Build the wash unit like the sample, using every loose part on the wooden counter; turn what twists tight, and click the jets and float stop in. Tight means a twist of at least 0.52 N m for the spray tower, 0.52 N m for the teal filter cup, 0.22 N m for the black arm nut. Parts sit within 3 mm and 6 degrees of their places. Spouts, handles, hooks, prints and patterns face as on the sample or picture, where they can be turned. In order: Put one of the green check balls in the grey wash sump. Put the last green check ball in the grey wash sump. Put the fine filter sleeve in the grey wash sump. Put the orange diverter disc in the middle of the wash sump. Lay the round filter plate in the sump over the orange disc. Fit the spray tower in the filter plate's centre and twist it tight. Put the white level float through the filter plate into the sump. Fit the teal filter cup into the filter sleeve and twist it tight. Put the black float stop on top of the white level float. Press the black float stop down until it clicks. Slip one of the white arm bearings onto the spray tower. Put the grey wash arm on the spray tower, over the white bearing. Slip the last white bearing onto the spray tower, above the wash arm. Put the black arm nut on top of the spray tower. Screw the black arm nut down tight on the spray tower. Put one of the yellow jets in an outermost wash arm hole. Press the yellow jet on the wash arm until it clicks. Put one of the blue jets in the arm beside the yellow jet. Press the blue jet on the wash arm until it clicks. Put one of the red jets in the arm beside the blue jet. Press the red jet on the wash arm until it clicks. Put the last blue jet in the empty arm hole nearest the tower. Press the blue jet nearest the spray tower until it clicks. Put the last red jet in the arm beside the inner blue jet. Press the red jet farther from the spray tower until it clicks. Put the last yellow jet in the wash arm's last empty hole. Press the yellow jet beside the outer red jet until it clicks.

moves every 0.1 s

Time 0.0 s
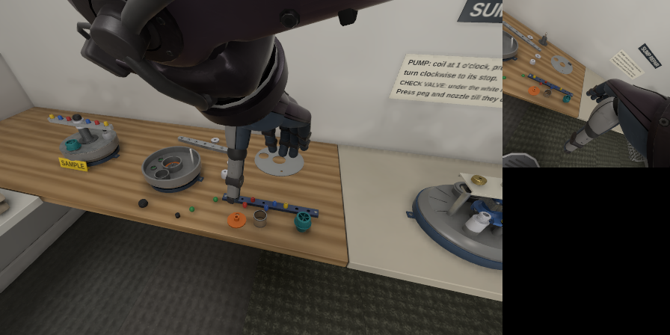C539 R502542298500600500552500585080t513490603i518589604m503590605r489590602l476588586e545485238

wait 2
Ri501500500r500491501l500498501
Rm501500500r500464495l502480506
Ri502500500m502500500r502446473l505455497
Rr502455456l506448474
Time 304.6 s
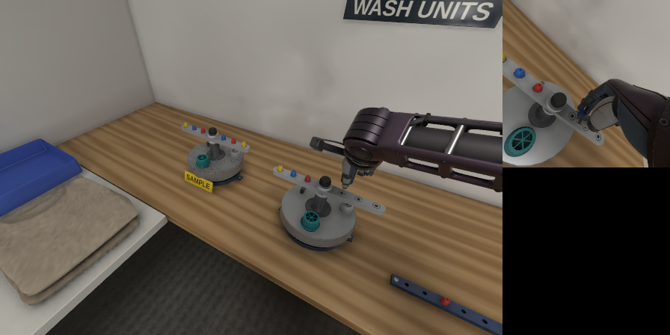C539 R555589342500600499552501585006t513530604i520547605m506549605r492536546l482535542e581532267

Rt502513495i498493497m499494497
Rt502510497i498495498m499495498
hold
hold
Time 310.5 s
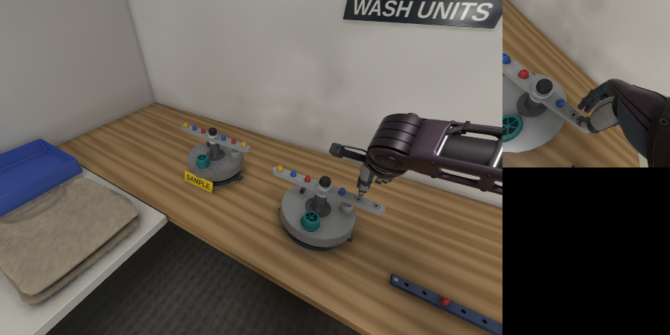C539 R564588334500600500552500585017t512525604i521553606m506556605r492534552l482533548e590531259

R536511463m500503500r500500502e532503461
R536513463500500500500e530507461
R536513464r500500502e528509459
R535514463e525510458
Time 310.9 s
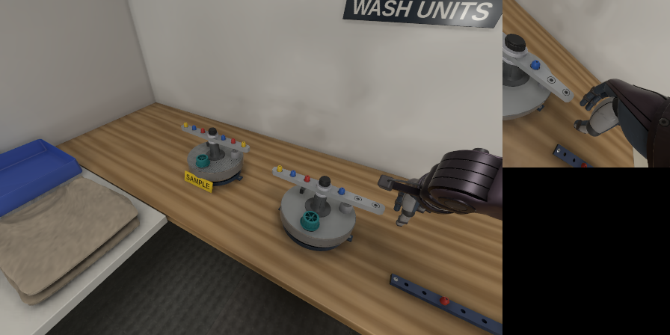C539 R579593319500600501552500585025t512520604i520558605m506559605r492534554l482533550e603533242

R534514464r500500501e522513457
R535516464e519513456
R534519466
R531525469
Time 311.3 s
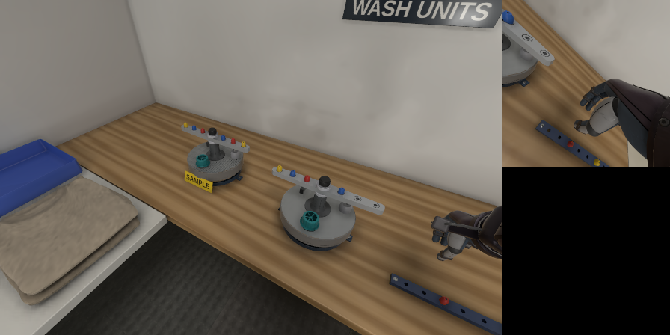C539 R593599305500600501552500585026t512520604i520558605m506559605r492534555l482533550e610539225

R527532472
R520540479
R512543487
R505538494e502516500
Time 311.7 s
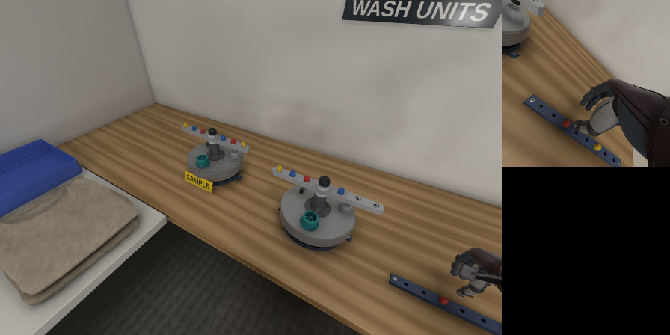C539 R602612297500600500552500585026t512520604i520558605m506559605r492534555l482533550e613548216

R501527498
R499514500
hold
R499500500
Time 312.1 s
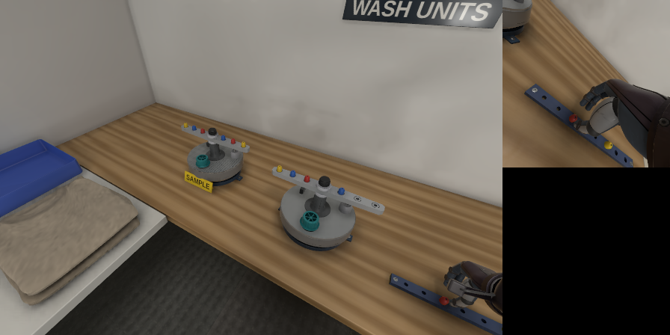C539 R603622295500600500552500585026t512520604i520558605m506559605r492534555l482533550e614551217

hold
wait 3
R499507500
R499515500
R499519500
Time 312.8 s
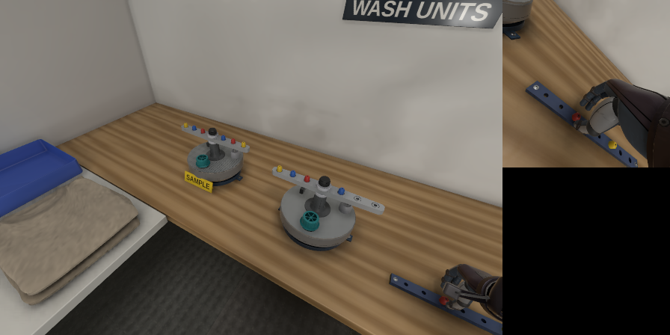C539 R603626295500600500552500585026t512520604i520558605m506559605r492534555l482533550e614553218

R499516500t500505500i500496500m500495500
R499509500
Ri499496500m500495500
R499500500t500504500i499496500m500495500
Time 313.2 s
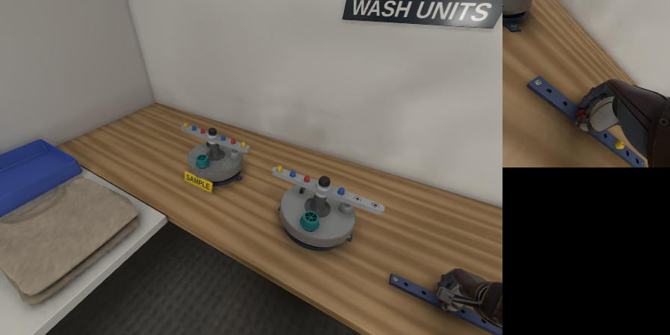C539 R603630295500600500552500585017t512525604i520554605m506554605r492534555l482533550e614555219

Rt500504500i500496500m500495500
Rt500504500i500496500m500495500
Rt500504500i500496500m500495500
Rt500499500i500496500m500499500
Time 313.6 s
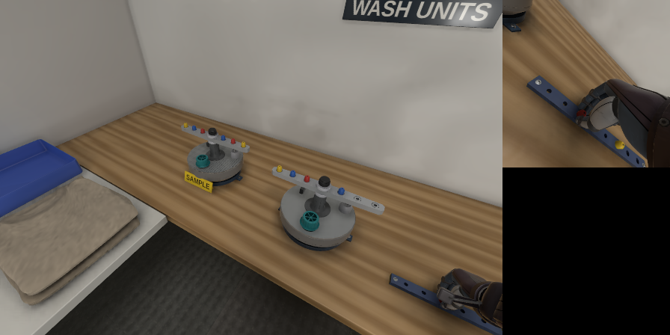C539 R603630295500600500552500585009t513528605i520550605m506549606r492534555l482533550e614556219

Rt500499500i500495500
Ri500495500m500501499
Rt501507499i500499500m500497499
Rt501513496i499498498m499494498r500500498l501500499
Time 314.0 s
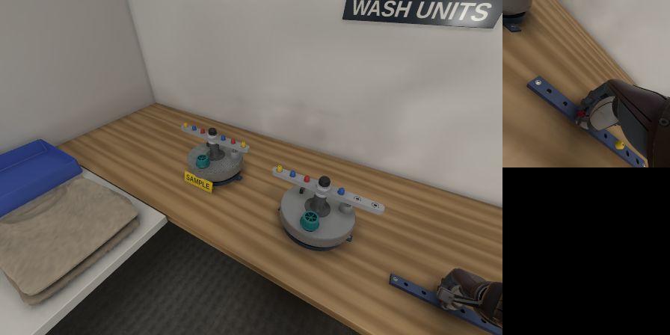C539 R603630295500600500552500585009t512526605i520547606m506549605r492534555l482533550e614555219

Rt501511497l501500498
Rt501511497i499496498r500500498
Rt501512496i499493498m500493497r500500498l501500498
Rr500500498l500500498
